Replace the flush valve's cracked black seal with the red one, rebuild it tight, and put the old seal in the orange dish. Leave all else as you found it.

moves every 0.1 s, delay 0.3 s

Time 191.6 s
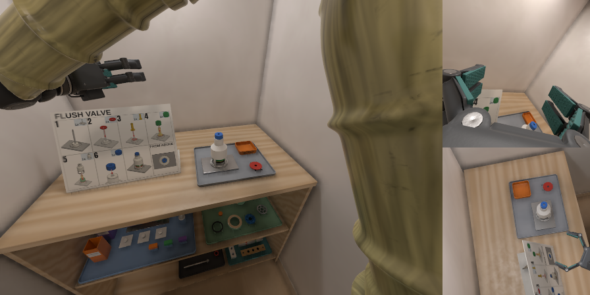C533 R432514367534507594592479468112e526471300

hold
B496500498
B484500492
B470500484
B457501476
R501498498 B448501471
B443502470
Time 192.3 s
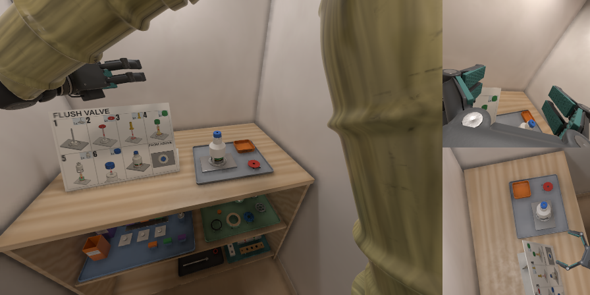C533 R432515367535508593592479468112e525471301

R500500499 B442502469
B445502472
B453501477
B465501483
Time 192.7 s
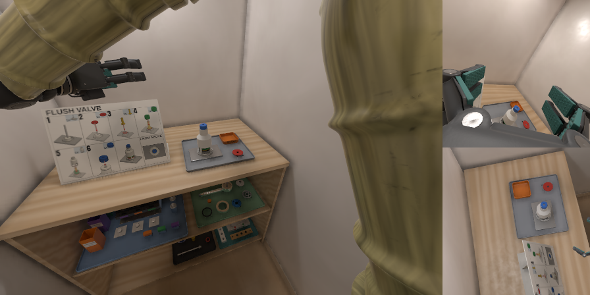C533 R433514367535507594592479468112e526471301

R498501502 B480500490
hold
hold
hold
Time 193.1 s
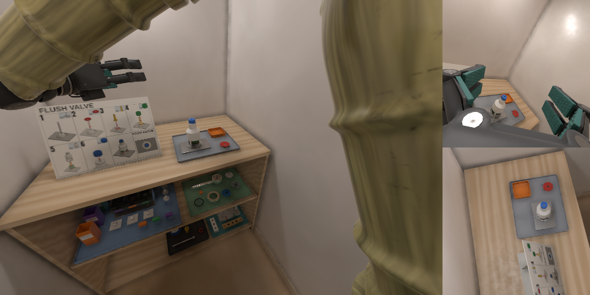C533 R432514367534507594592479468112e526471301

hold
hold
hold
hold
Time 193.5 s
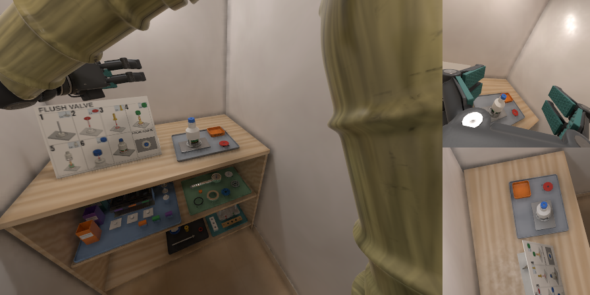C533 R432514367534507594592479468112e526471301

hold
hold
R501501502
R503504505498502502500e500501502
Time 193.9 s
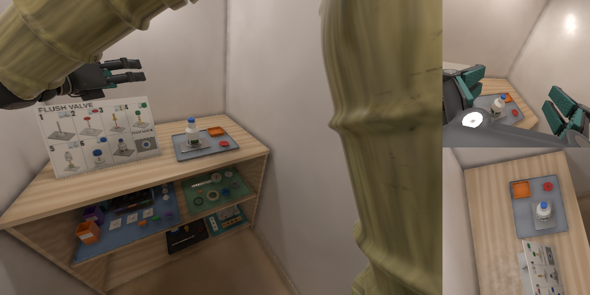C533 R432514367534507594592479468112e526471300

R507508510496504505500e500502503
R510511515495506508500e501502505
R514515520494508510500e502503507
R518520524492510512500e502505508
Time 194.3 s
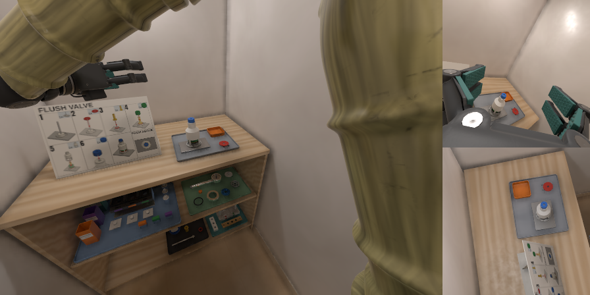C533 R434516369537511592592481466112e526471301

R520524526491512515500e503506509
R522525527490514518500e503506511
R523527528490517520500e503506512
R524529528490519521500e503508513
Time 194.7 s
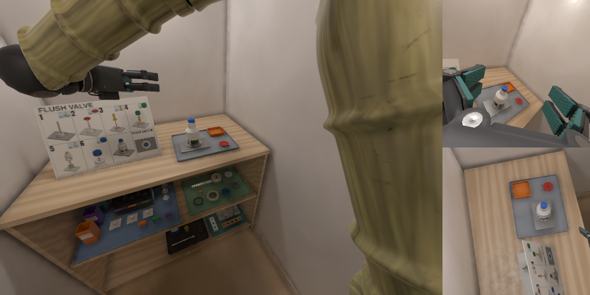C533 R441524379546528584588493454112e527473304

R523531527491521523500e504509514
R522530526491523524500e505509515
R520528524492524525500e505509515
R517527523493526525500e505510515
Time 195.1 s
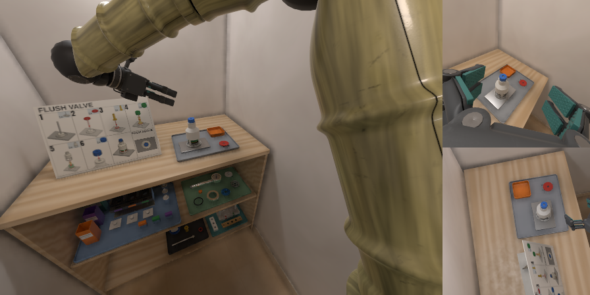C533 R451537391554555564571511430112e528476310

R515524523493527525500e505510515
R511520523494527524500e505510514
R509517522495528523500e505510514
R506514521496527522500e505509513
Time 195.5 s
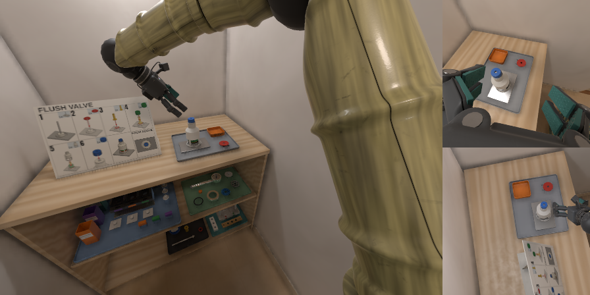C533 R458548402549580535533521408112e530480316

R505511522497526521500e506508512
R503507521497525519500e505509511
R502504520497523517500e505508510
R501502519497520515500e504507509
